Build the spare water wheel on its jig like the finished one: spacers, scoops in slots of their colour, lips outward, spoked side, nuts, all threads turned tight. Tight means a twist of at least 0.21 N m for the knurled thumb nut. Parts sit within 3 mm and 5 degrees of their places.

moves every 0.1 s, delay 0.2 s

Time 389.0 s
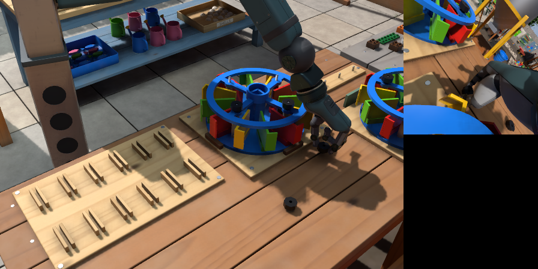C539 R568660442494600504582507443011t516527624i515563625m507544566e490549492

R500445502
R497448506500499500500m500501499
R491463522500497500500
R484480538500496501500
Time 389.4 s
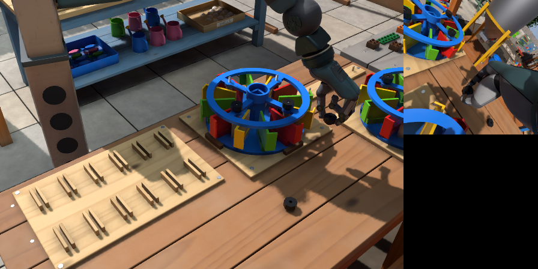C539 R568640442495600504582507443011t516527624i515563625m507544563e487537494

R479493548500495501500
R477498550500495501500
R475500550501495500500
R473501549501495500500
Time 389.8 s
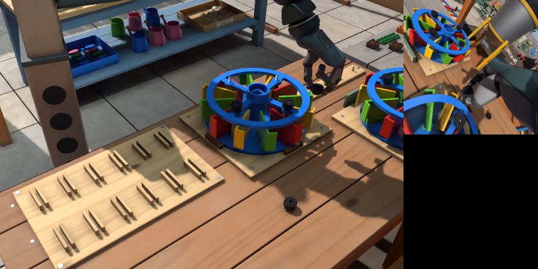C539 R559633461494600503586506449012t516527624i515563625m507545563e482517504

R472501548501495501500
R473502544501495501500
R480508532500496500500
R489513518
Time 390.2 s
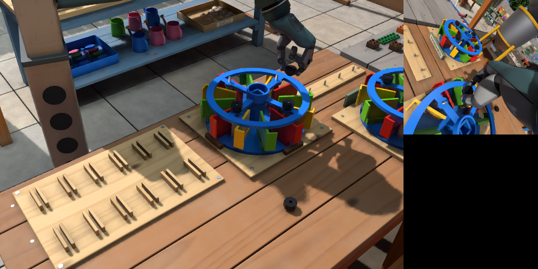C539 R547633480494600503589507455012t516527624i515563625m507545563e477507512

R496510508501499501500
hold
hold
hold
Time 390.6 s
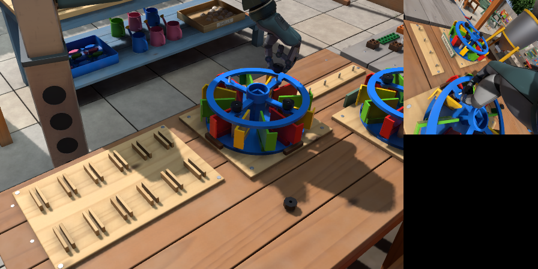C539 R544637485493600503590507457012t516527624i515563625m507545563e478507513

hold
hold
hold
R500501500500500499500
R501504500499500498500
